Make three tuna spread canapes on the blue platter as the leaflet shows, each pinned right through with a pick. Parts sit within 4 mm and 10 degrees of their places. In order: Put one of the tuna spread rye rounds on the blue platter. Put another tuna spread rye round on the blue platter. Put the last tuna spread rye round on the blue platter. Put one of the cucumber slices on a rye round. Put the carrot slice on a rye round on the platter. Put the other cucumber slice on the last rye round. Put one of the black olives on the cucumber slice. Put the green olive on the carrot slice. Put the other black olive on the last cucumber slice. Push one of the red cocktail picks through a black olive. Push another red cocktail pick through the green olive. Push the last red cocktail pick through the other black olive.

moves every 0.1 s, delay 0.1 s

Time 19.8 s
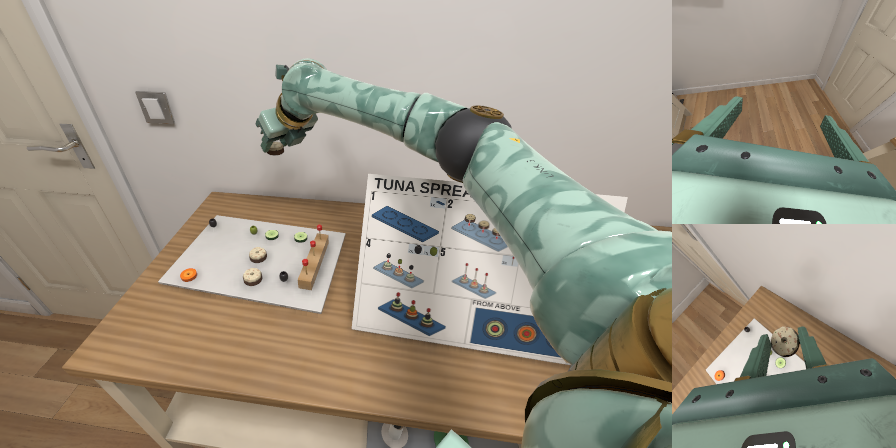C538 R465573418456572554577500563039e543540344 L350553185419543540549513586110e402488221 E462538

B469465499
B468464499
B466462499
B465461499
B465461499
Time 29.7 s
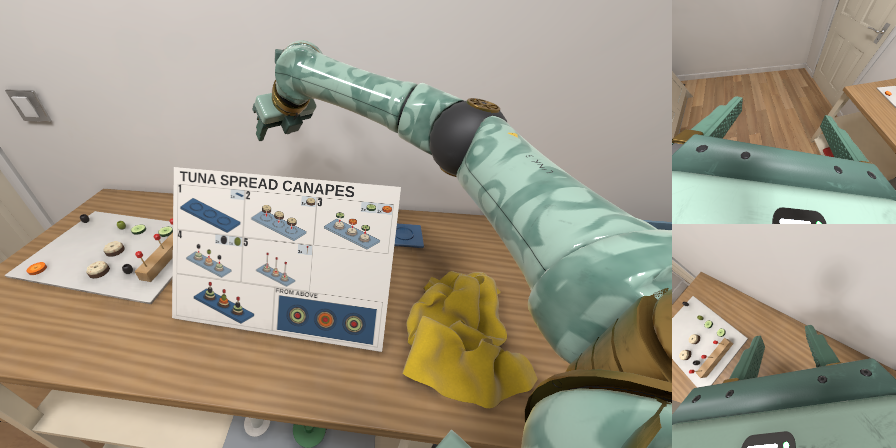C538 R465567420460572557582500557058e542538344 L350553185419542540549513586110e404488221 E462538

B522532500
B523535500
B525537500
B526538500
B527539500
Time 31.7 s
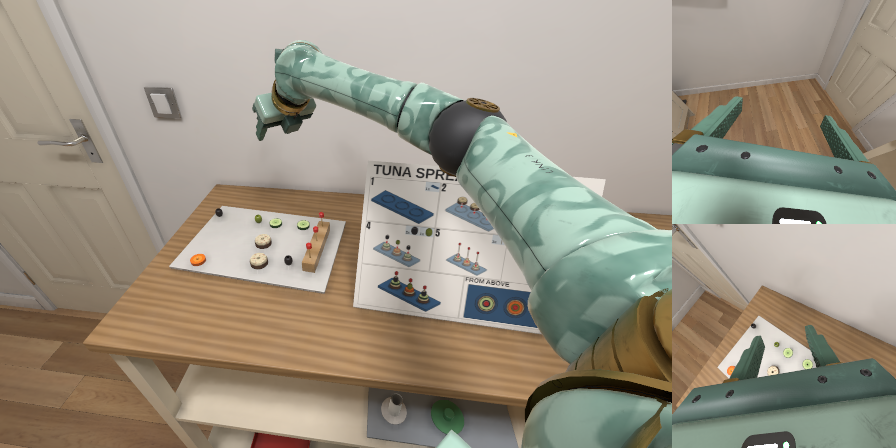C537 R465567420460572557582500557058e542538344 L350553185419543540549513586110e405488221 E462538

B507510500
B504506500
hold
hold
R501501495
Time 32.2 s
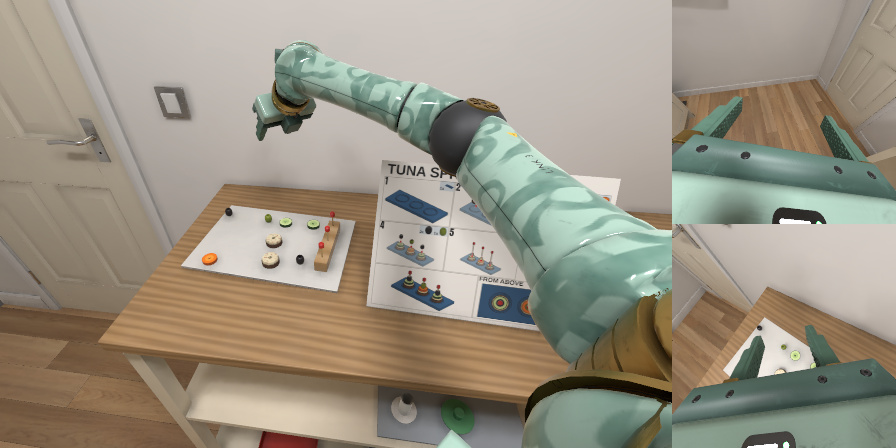C537 R465567420460572557582500557058e543538344 L350553185419543540549513586110e405488221 E462538

R498505489
R497512484
R498519482
R498529480
R497537480
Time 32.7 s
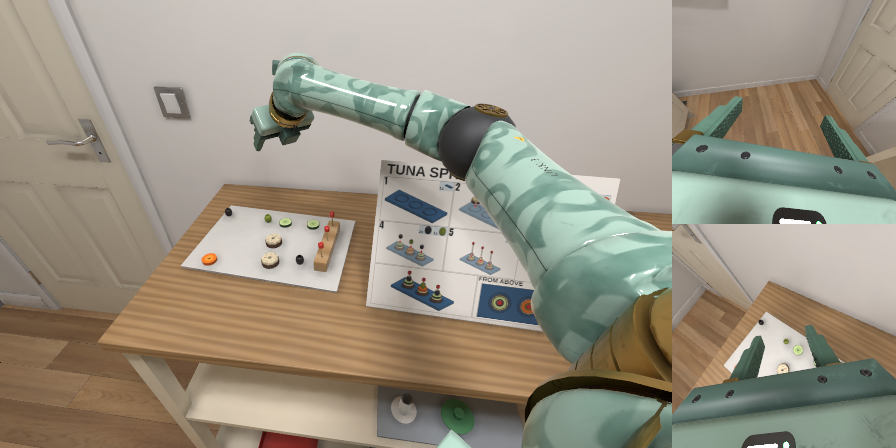C537 R464572414460572558582500557058e546540344 L350553185419543540549513586110e405488221 E462538

R497543481
R497545482500501500500
R498546484
R498546485
R498545487
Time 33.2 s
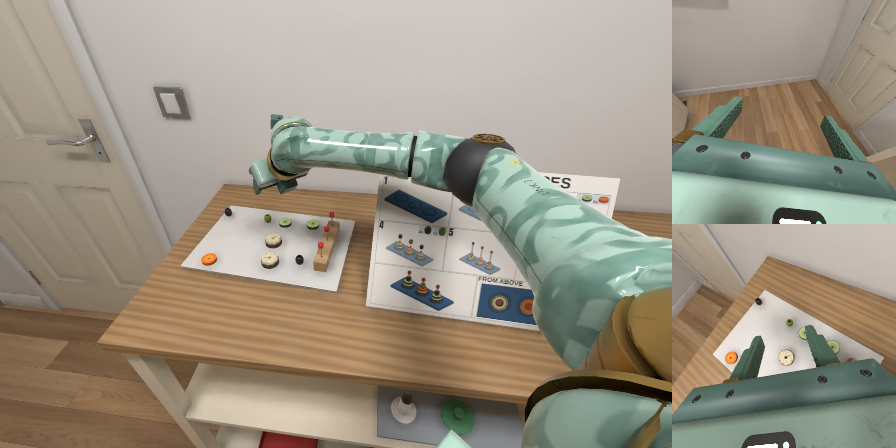C538 R463595404461572558583500555058e550550343 L350553185419543540549513586110e405488221 E462538

R499542489
R500535492e497513498
R500528494
R500519496
R500513497
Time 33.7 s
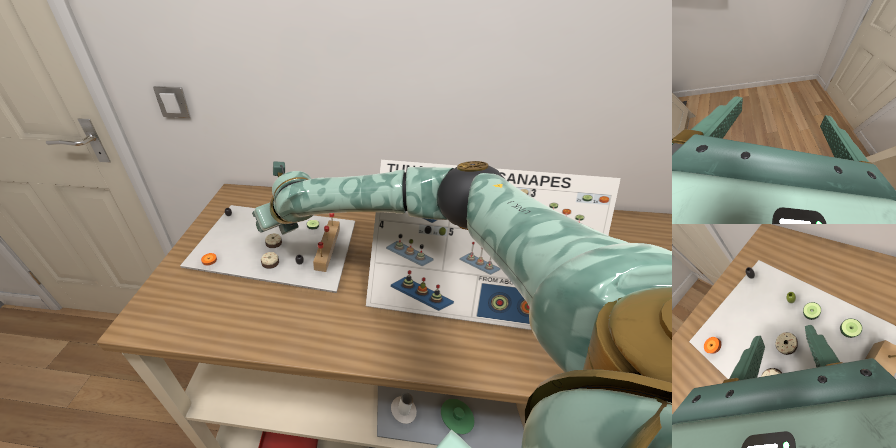C538 R462616399461572558583500555058e549559342 L350553184419543540549513586110e405488221 E462538

R500506498
hold
hold
R498504504
R495509508
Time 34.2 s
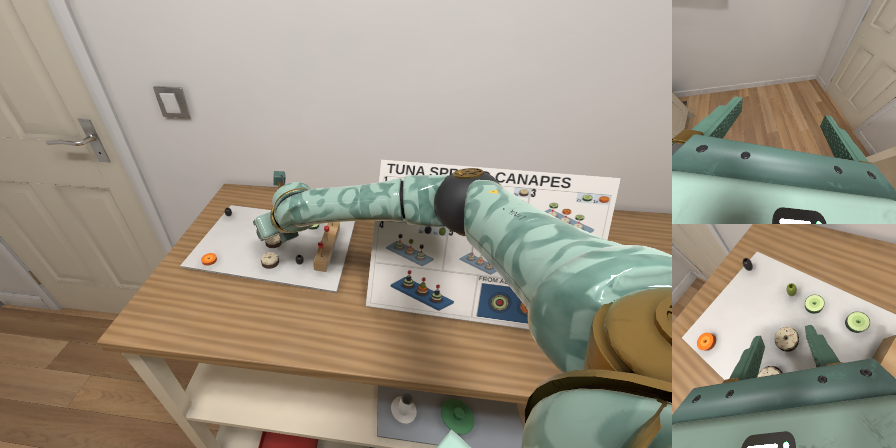C538 R462619398461572558583500555058e548561342 L350553184419542540549513586110e405488221 E462538

R496514506
R498516502
R499514501
R500510500
R501506500
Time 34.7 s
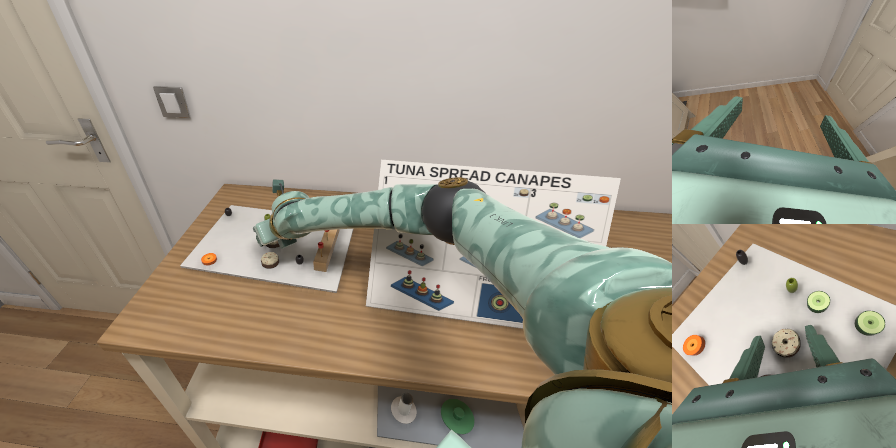C538 R460627401461572558583500555058e543564340 L350553184419543540549513586110e405488221 E462538

hold
hold
R500499499500500500478
hold
hold
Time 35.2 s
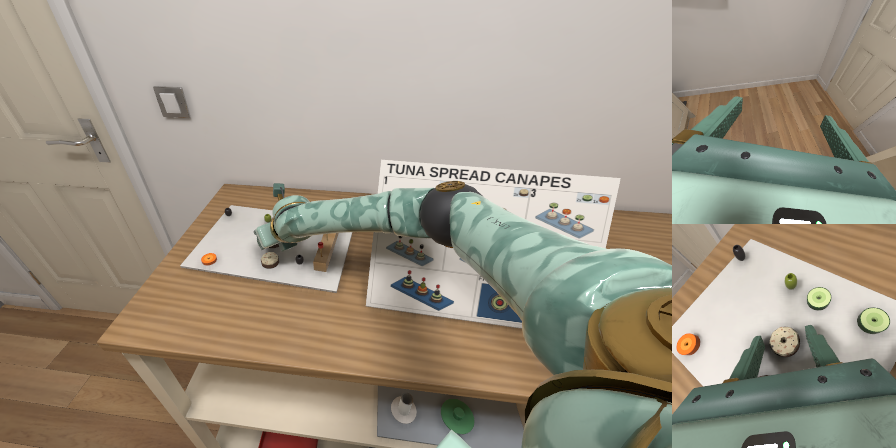C538 R460628401461572558583500555047e543565340 L350553184419542540549513586110e405488221 E462538

hold
hold
R500494500500500500495
R500487500
R501478500
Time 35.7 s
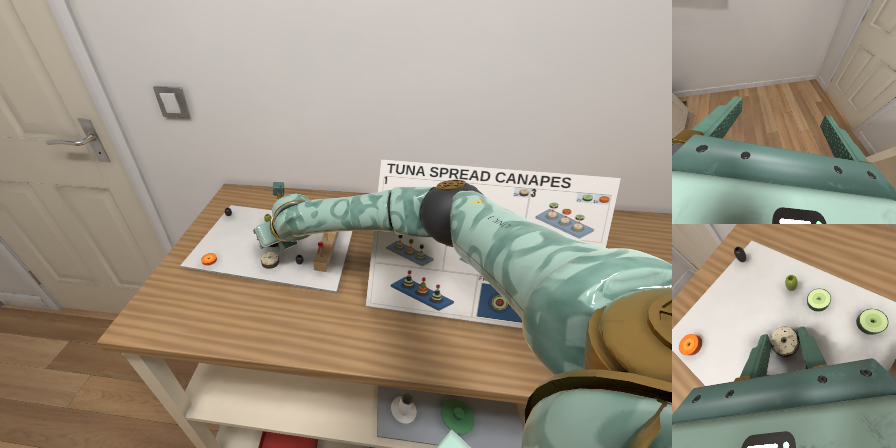C538 R460627401462572558583500555039e543565340 L350553184419543540549513586110e405488221 E462538

R501471500
R501462501
R501456502
R501451503500501500500
R502450504
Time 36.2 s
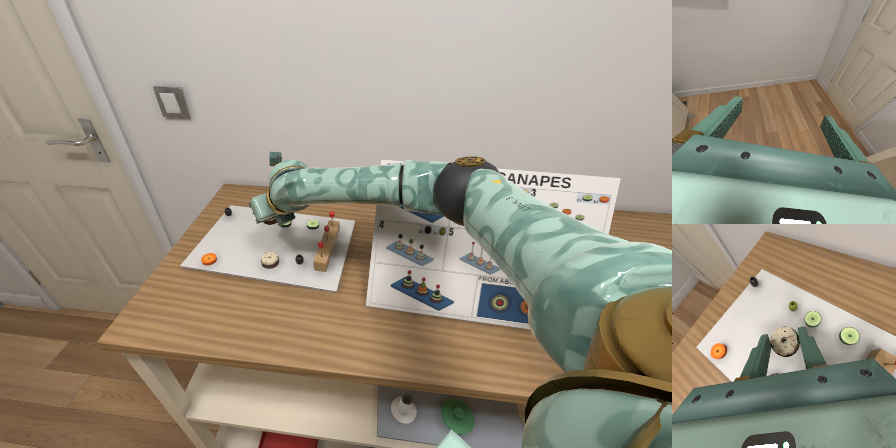C538 R460607401461572558583500555039e547557342 L350553184419542540549513586110e405488221 E462538

R503449505
R504450507
R506451510e500476502
R507452513499501500500
R509456518
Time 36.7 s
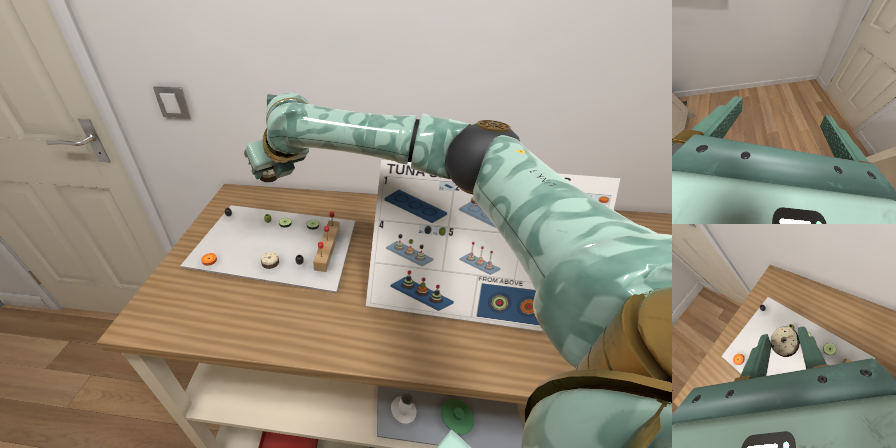C538 R463580406462572558584500555039e549545344 L350553185419542540549513586110e405488221 E462538

R511462521
R513474523
R512486522
R509497517
R506501511
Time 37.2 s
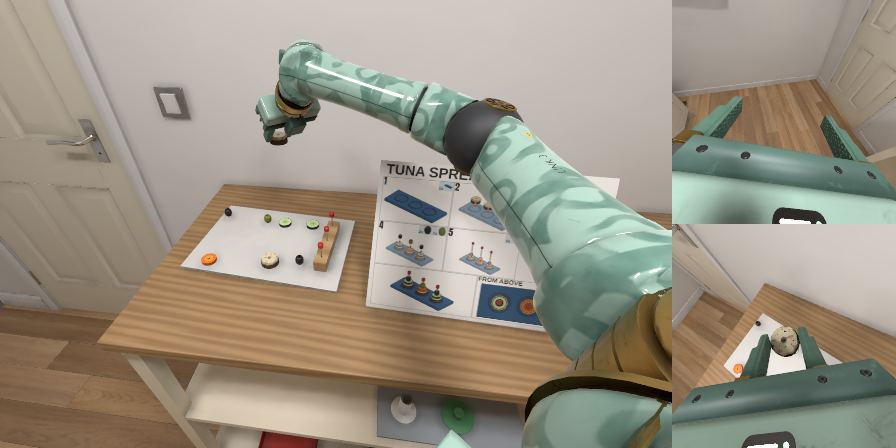C538 R468566417462572558584501555039e547538344 L350553185419542540549513586110e405488221 E462538

R504502505
hold
hold
hold
B499499500
R500499500 B497496500
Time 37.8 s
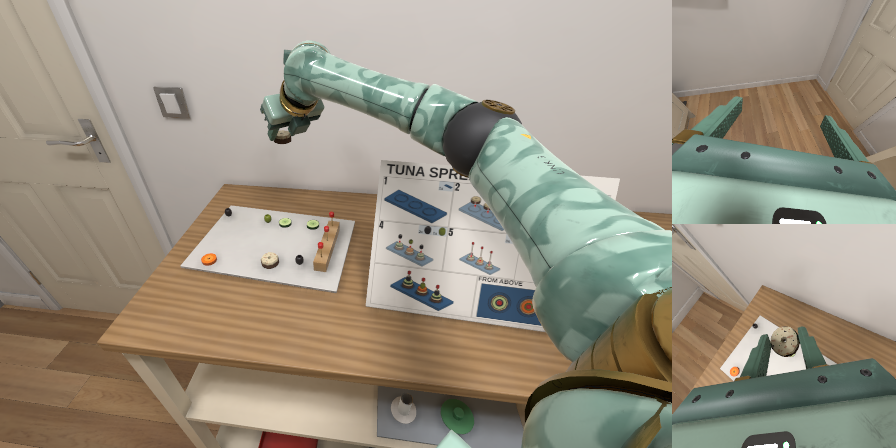C538 R469567419462572558584500554039e547539344 L350553185419542540549513586110e405488221 E462538

B495491500
B492487500
B488482500
B485477500
B483474500
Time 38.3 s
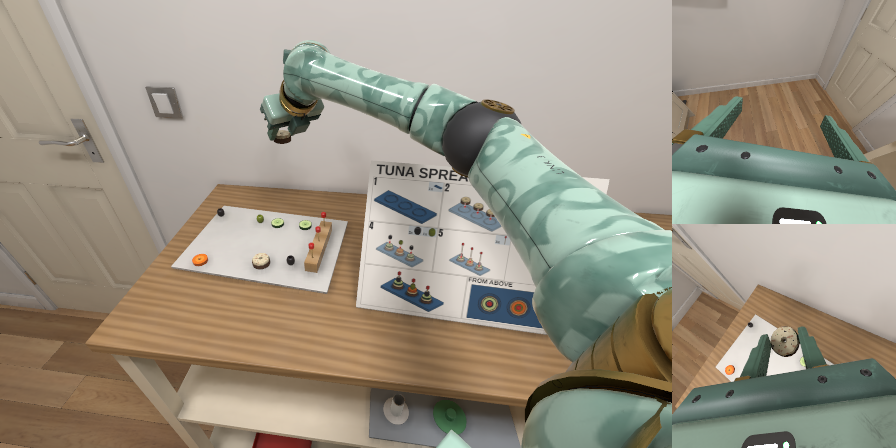C538 R469567419462572558584500554039e547539344 L350553185419543540549513586110e405488221 E462538

B481470500
B479466500
B477464500
B475462500
B473460500
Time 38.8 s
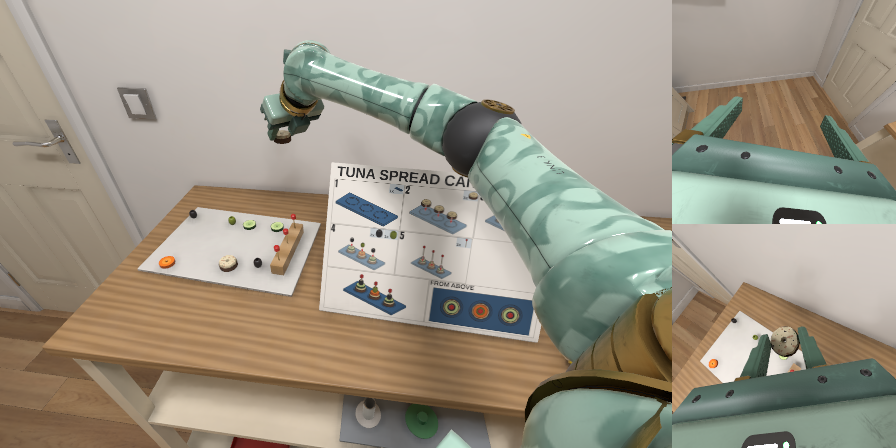C538 R469567419462572558584500554039e547539344 L350553185419543540549513586110e405488221 E462538

B473458500
B473457500
B472457500
B472457500
B473458500
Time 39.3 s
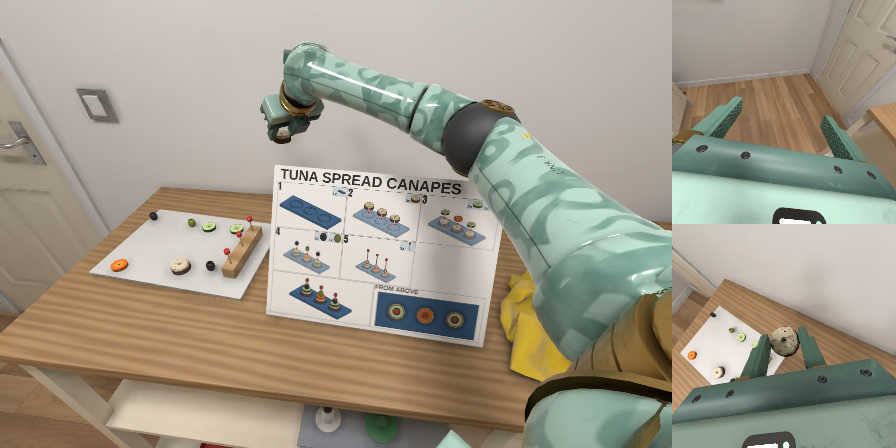C538 R469567419462572558584501555039e547539344 L350553184419543540549513586110e405488220 E462538

B474460500
B475461500
B477463500
B478467500
B480470500
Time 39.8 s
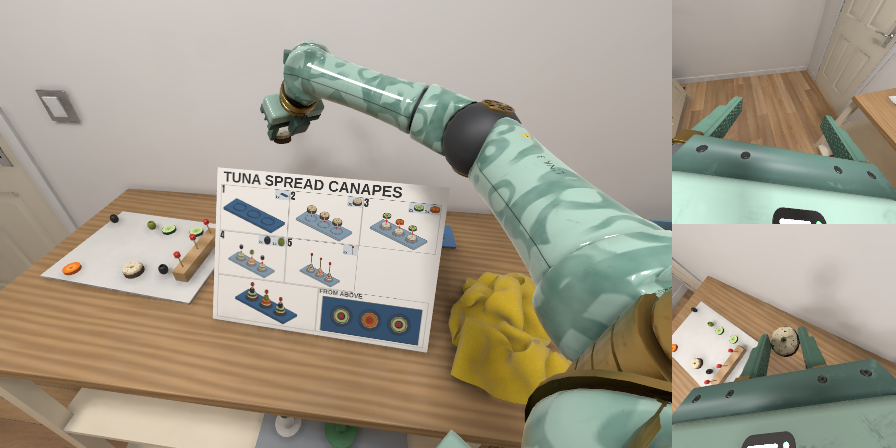C538 R469567419462572558584501554039e547539344 L350553185419542540549513586110e404488221 E462538

B483473500
B486477500
B488482500
B491486500
B494491500
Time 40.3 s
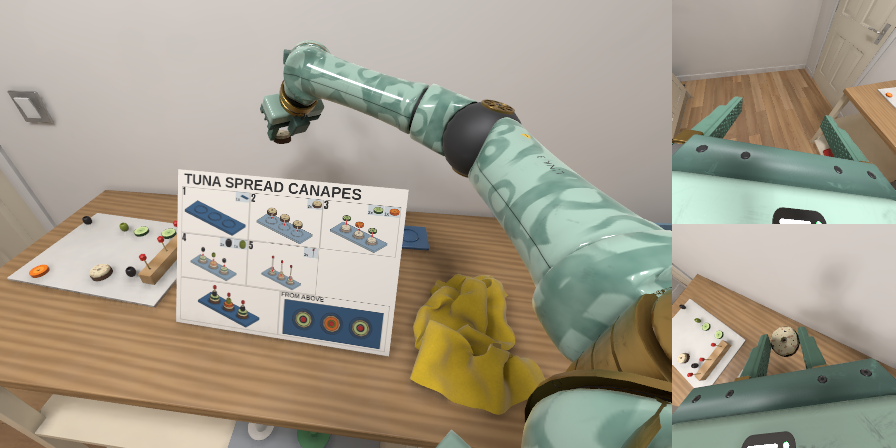C538 R469567419462572558584501555039e546539344 L350553184419542540549513586110e404488220 E462538

B497496500
hold
hold
hold
hold
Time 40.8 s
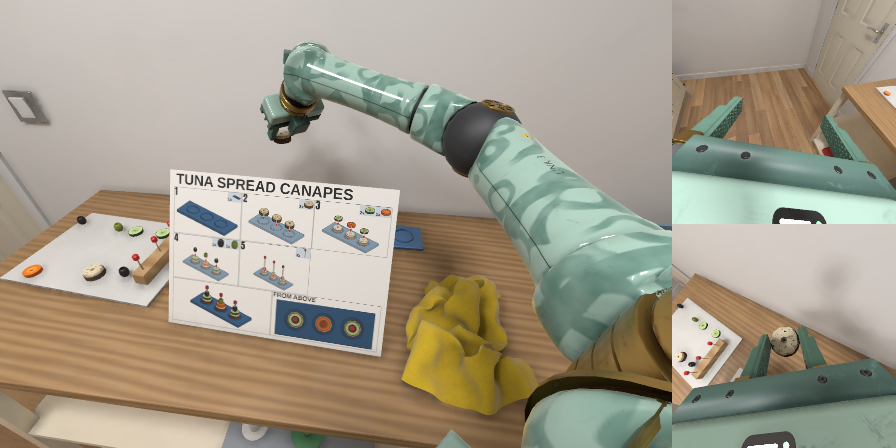C538 R469567419462572558584500555039e547539344 L350553185419543540549513586110e405488221 E462538

hold
hold
R504498503
R510497507
R518498511
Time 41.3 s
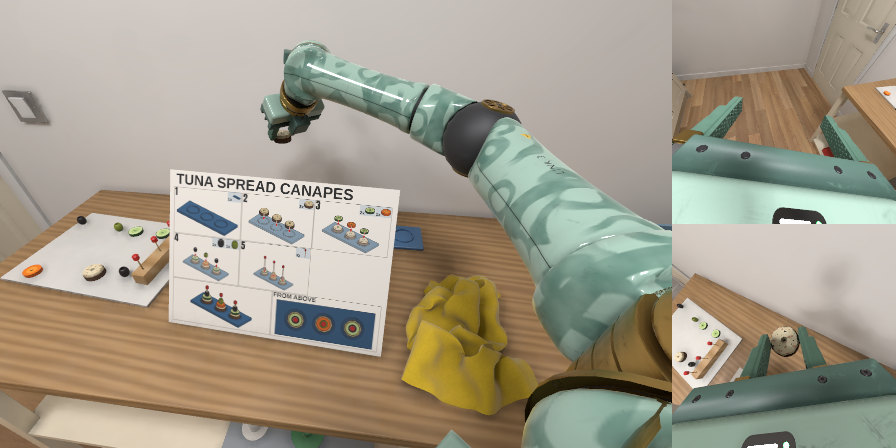C538 R470567420462572558584500555039e547539344 L350553185419543540549513586110e405488221 E462538

R524501513500501500500
R532508512
R539515509500501500500
R542522504
R540527500500501500500
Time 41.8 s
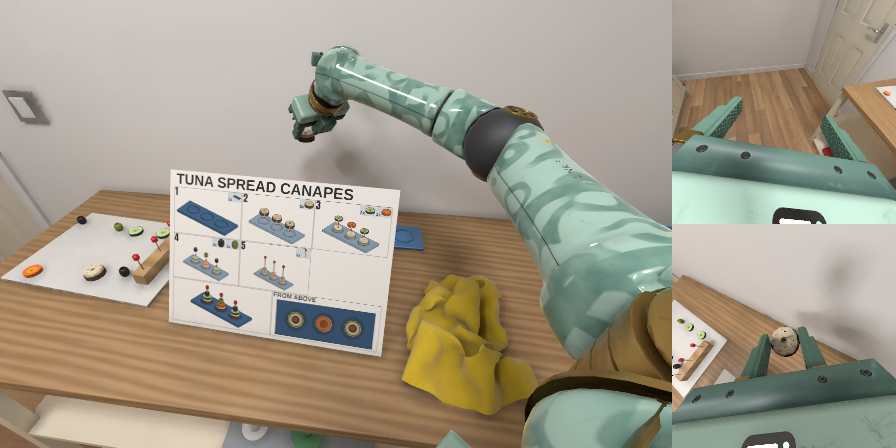C538 R485570426463572559585500553039e556541343 L350553185419543540549513586110e405488221 E462538

R538531495
R535533491500501500500
R533534488500502500500
R532535487
R530536485499501500500
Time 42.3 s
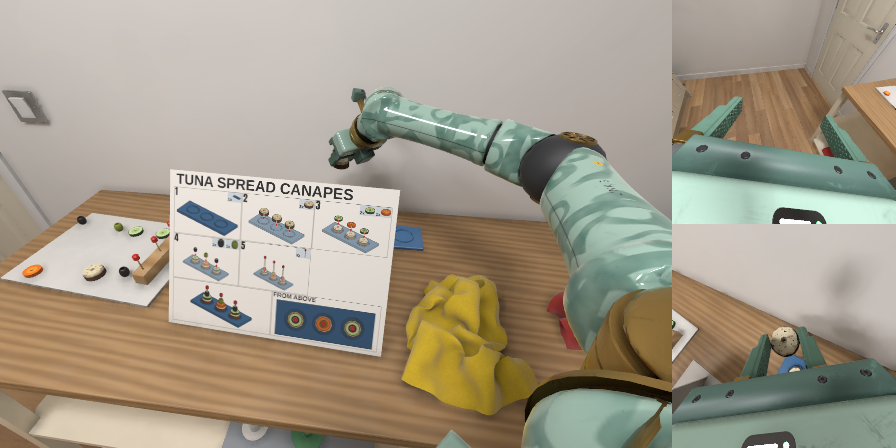C538 R505587423464572560586500551039e575548339 L350553185419542540549513586110e405488221 E462538

R529537483499501500500
R528537481500501500500
R526536480500501500500
R523535480
R521533480499501500500
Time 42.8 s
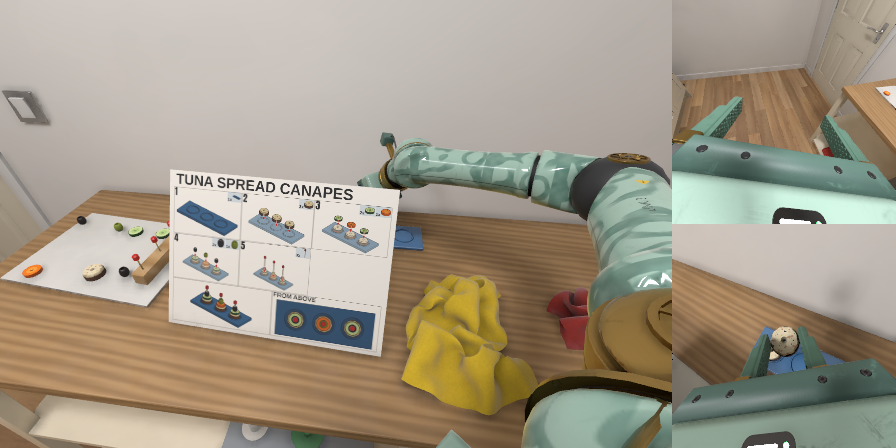C538 R520607414466572561587500549039e589551331 L350553185419542540549513586110e405488221 E462538

R517528482
R513522486
R509516490
R506510493
R503505496
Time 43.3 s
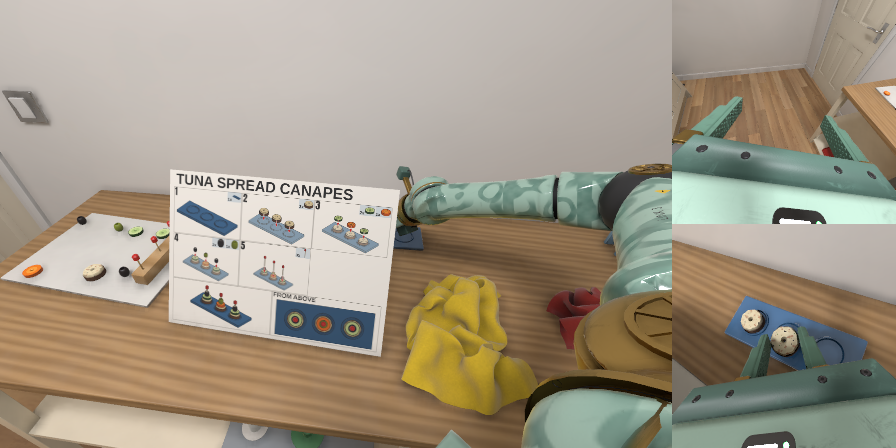C538 R528620406467572561588500548039e595552327 L350553185419542540549513586110e405488221 E462538

hold
hold
R497500505
R495502511
R494506512e488504508
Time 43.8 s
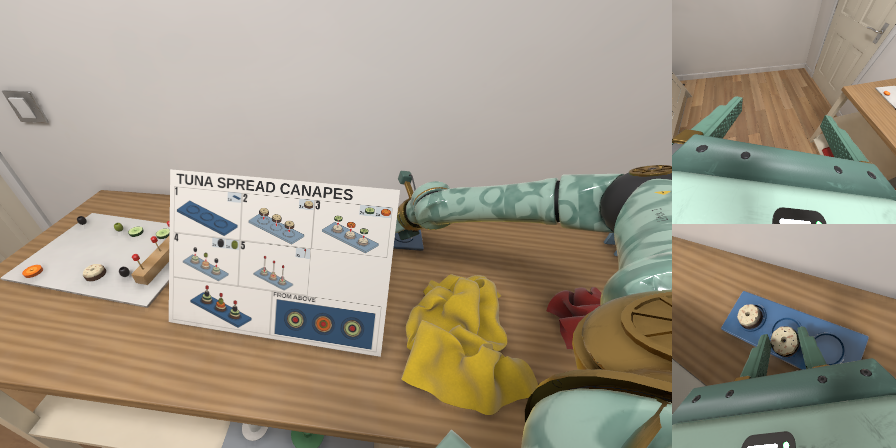C537 R529622405467572561588500548039e595552327 L350553185419542540549513586110e405488221 E462538

R495510510e489504507
R497510505e492504505
R500508501
R501504500
R500502500501500500519
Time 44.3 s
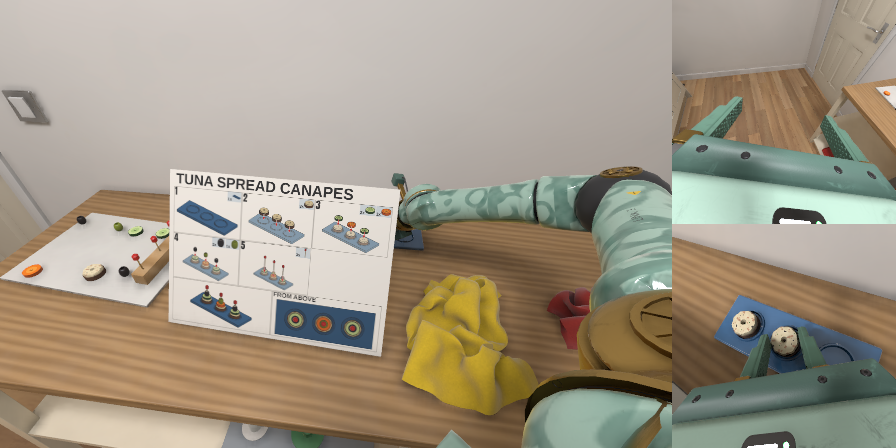C538 R527627409467572561588500548039e591554330 L350553184419543540549513586110e405488221 E462538

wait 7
R501500500
hold
R501499500
hold
hold
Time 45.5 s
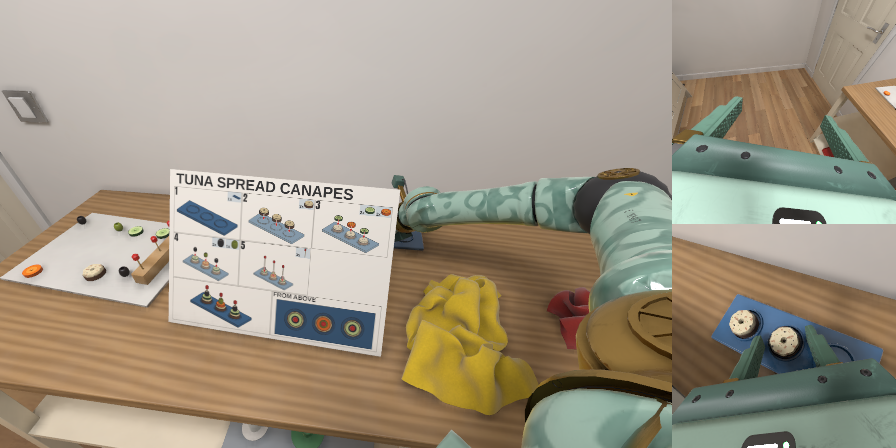C538 R527627410467572561588500548058e590555330 L350553184419542540549513586110e405488221 E462538

R500494500
R500487500
R500479500
R499471500
R498462500
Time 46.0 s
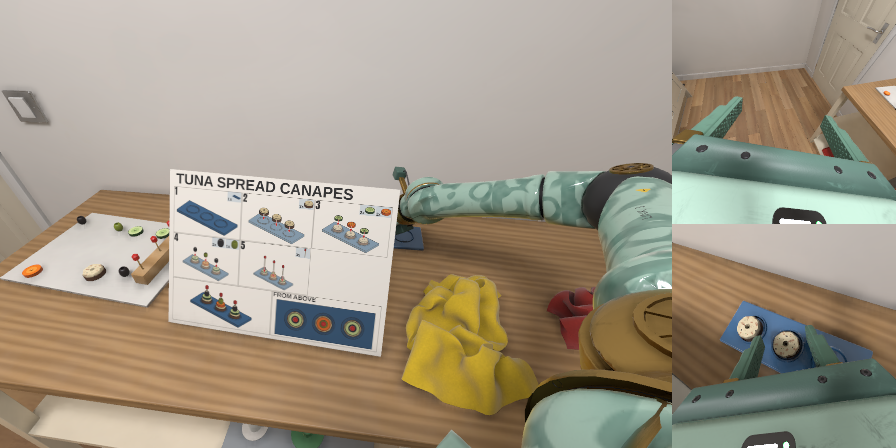C538 R527621410467572561588500548058e592553330 L350553184419542540549513586110e405488221 E462538

R495456500499499500500
R491453501499498500500
R488452502499496500500
R484452503500495499500
R480454503500495499500
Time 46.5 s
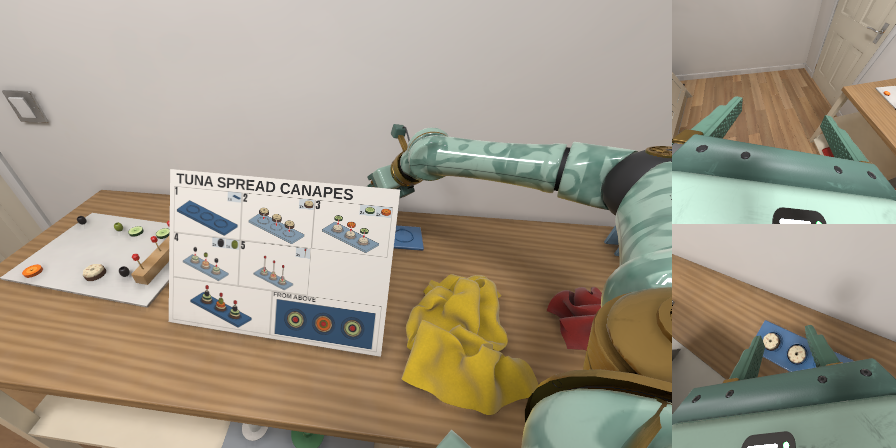C538 R523596410464572559586500552058e595547328 L350553185419542540549513586110e405488221 E462538

R474457504499495500500
R470460505499495500500
R465464506499495499500
R461469506500495499500
R456475507500495500500e462491517
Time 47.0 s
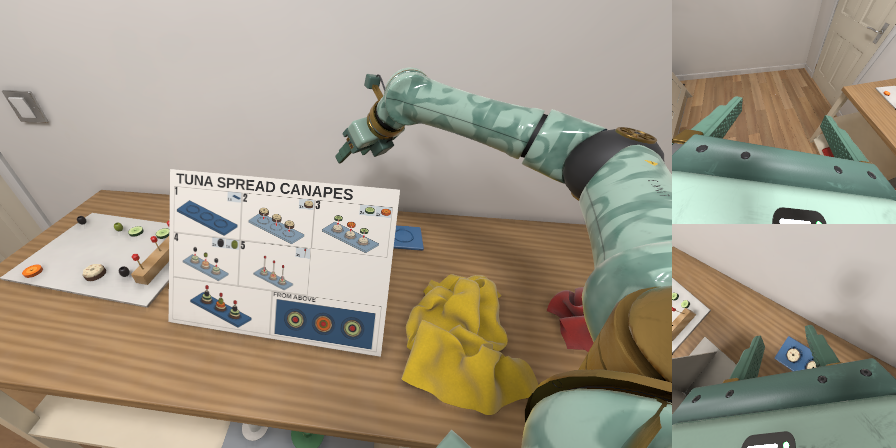C538 R507574413459574554580500560058e584544335 L350553184419542540549513586110e405488221 E462538

R454481507500495500500
R455487507500496500500
R457493507500497500500
R463497506
R471500505
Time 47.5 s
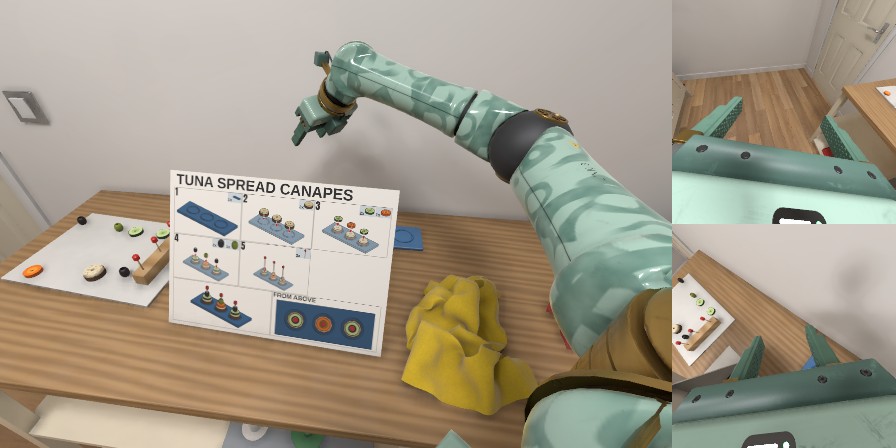C538 R482568417455574550575500567058e563541343 L350553185419543540549513586110e404488221 E462538

R480501504
R487502502
R494501501
hold
hold
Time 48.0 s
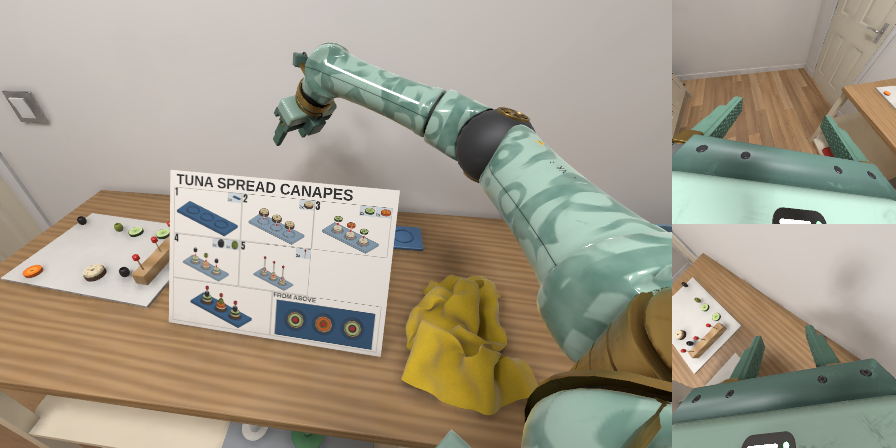C538 R474568418455574550575500566058e552541344 L350553185419542540549513586110e404488221 E462538

hold
B501501500
B503504500
B505508500
B508512500
B511516500
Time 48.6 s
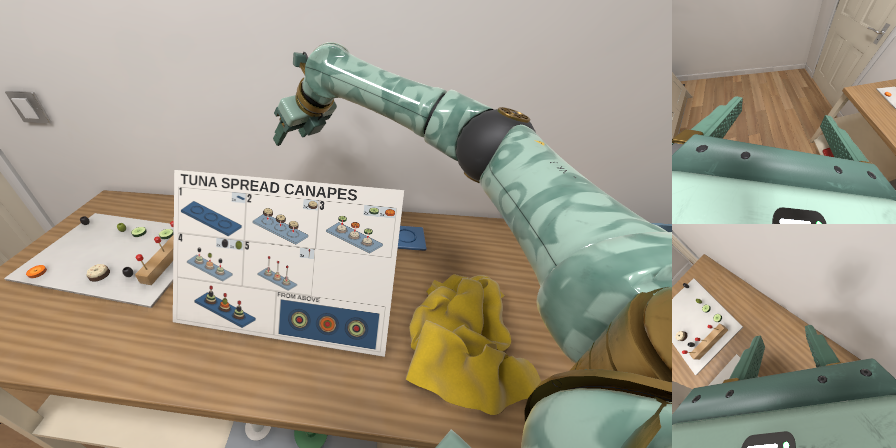C538 R474568418455574550575500566058e552541344 L350553185419542540549513586110e405488221 E462538

B514521500
B517525499
B519527499
B521530500
B523534500
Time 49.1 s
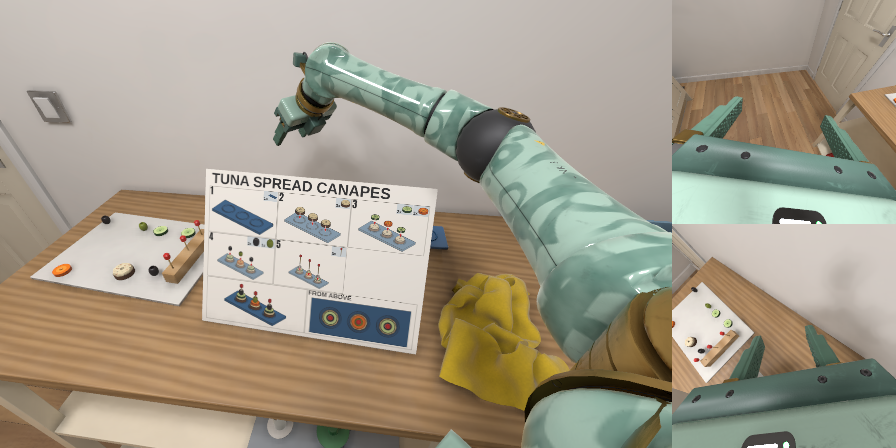C538 R474568418455574550575500566058e554541344 L350553185419542540549513586110e406488221 E462538

B524536500
B525538500
B527540499
B528541499
B528541500
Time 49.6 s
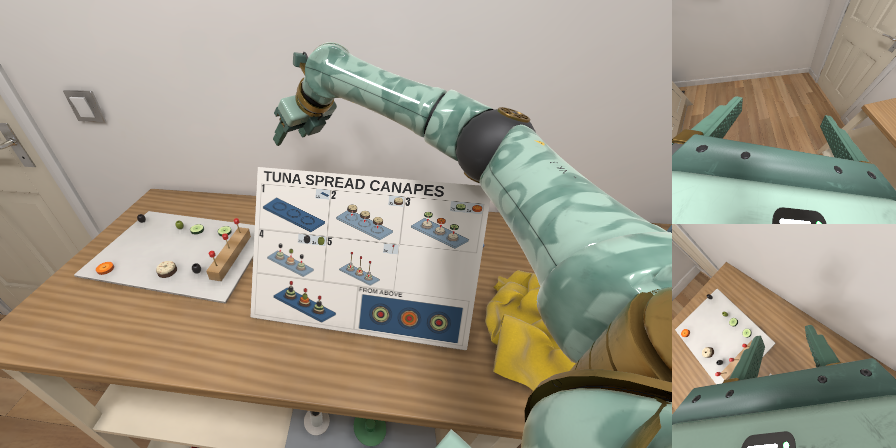C537 R474568418455574550575500566058e554541344 L350553185419542540549513586110e407488221 E462538

B528541500
B528541500
B527541499
B526539499
B525537500
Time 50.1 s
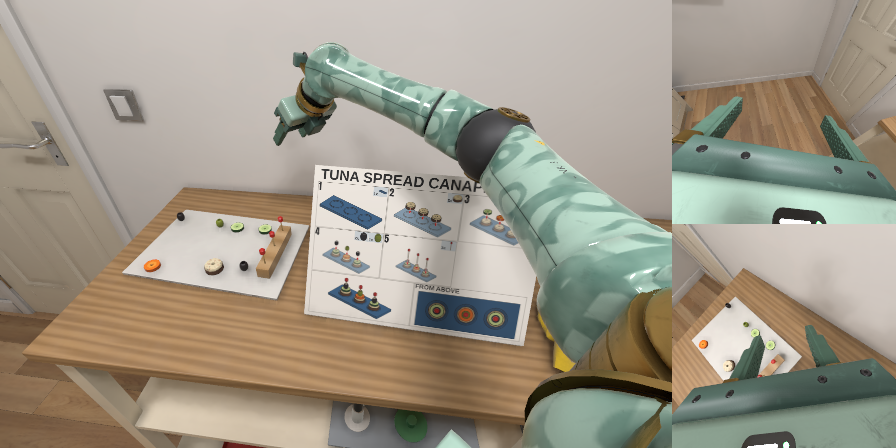C538 R474568418455574550575500566058e555541344 L350553185419543540549513586110e407488221 E462538

B524535500
B523533500
B520530500
B518527500
B516523499
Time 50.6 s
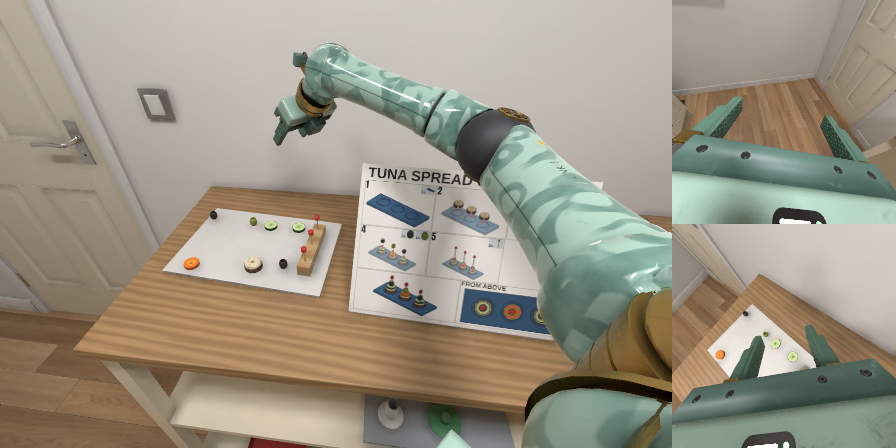C538 R474568418455574550575500566058e554541344 L350554185419543540549513586110e407488221 E462538

B513519499
B510515500
B507511500
B505507500
hold
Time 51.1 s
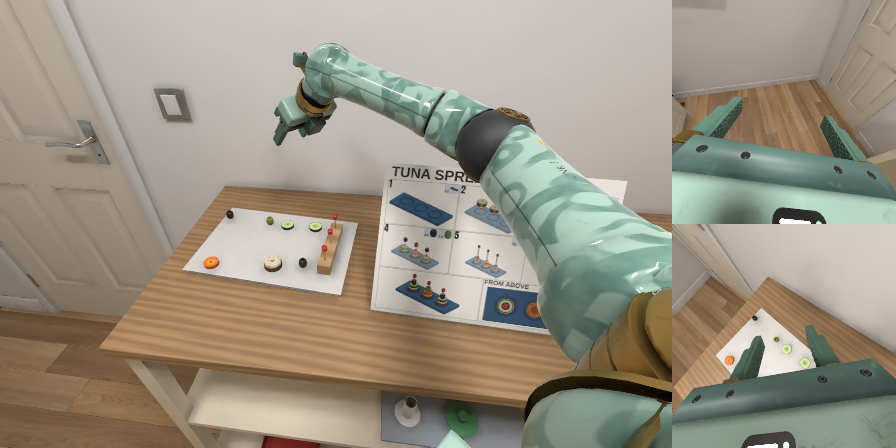C537 R474568418455574550575500566058e553541344 L350554185419543540549513586110e405488221 E462538

hold
hold
hold
hold
hold
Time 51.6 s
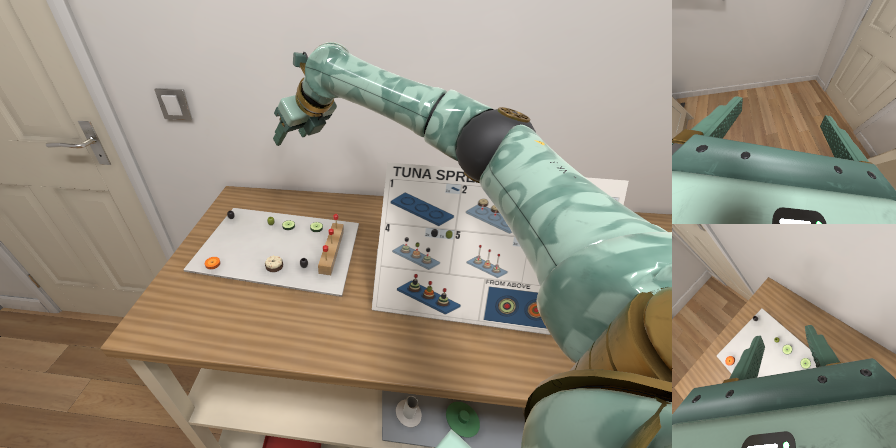C537 R474568418455574550575500566058e552541344 L350553185419542540549513586110e404488221 E462538

hold
hold
R499500494
R497501488
R496505481
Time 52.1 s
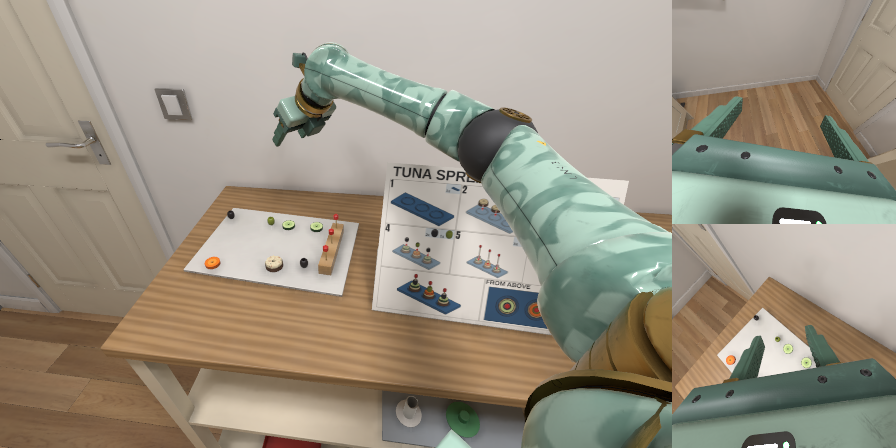C538 R474569417455574550575500566058e553541344 L350553185419543540549513586110e404488221 E462538

R495510476
R494518470500499500500
R493526467
R492531467
R493535469499499500500
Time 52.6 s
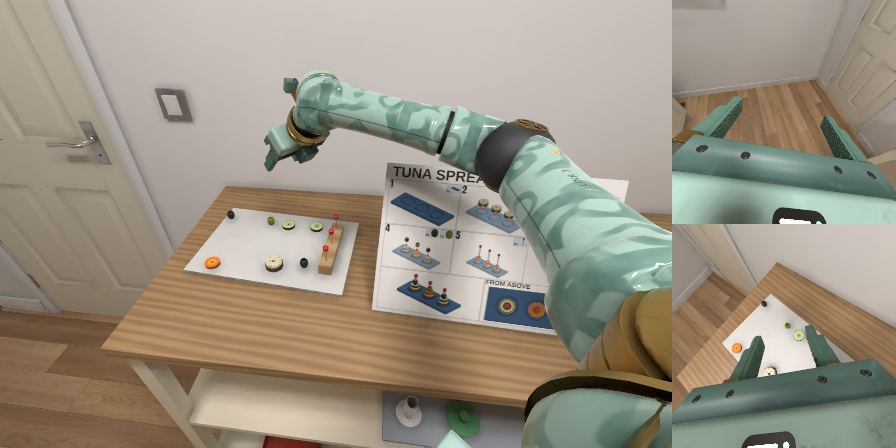C538 R470578402455574551575500567058e559544343 L350553185419542540549513586110e404488221 E462538

R493538471499498500500
R494539473
R495541475500499500500
R495542476500498500500
R496541479
